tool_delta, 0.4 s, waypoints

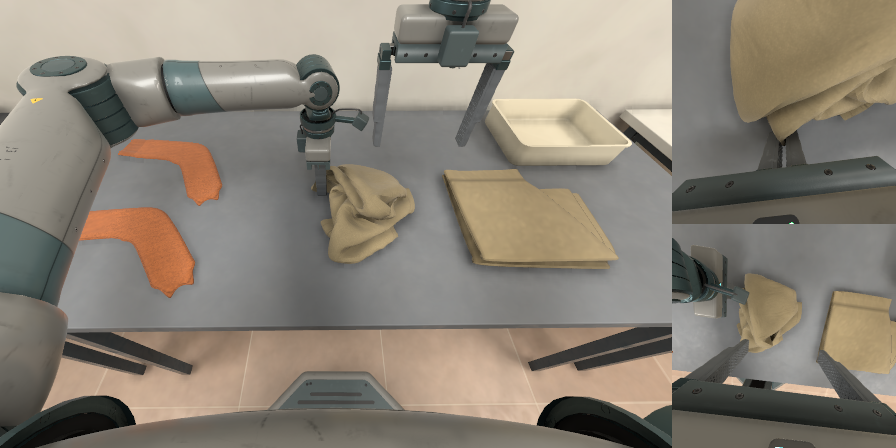R 137 257 374, 0 100 0, 100 0 0, 128. L -36 476 472, 0 100 0, 0 0 -100, 7. Base. Head 0 53. Camera 1288, 0 80 60, 100 0 0

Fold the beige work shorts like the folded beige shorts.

R500500500 L491500444500500500499 B500500500
